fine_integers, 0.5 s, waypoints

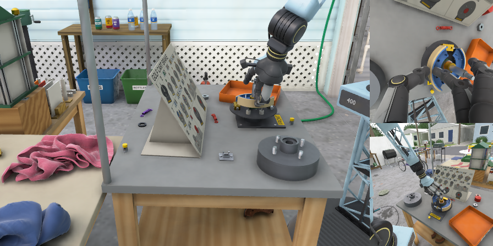R 489 -172 126, 0 -38 -93, -40 -85 34, 2, tips 0 -14 175, 30 95 176, 0 11 178, -30 95 176. Base. Camera 1135 708 555, -35 -83 -44, -92 39 -1
48937,-17209,12577,27069,-5564,1136,201,0,-1441,17516,3034,9536,17584,0,1091,17772,-3034,9517,17595,0,0,0

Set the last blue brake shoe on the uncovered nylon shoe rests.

48938,-17179,10163,27105,-5445,1105,0,0,266,16697,3034,9542,17578,0,-1605,16258,-3034,9490,17607,8,-1,0
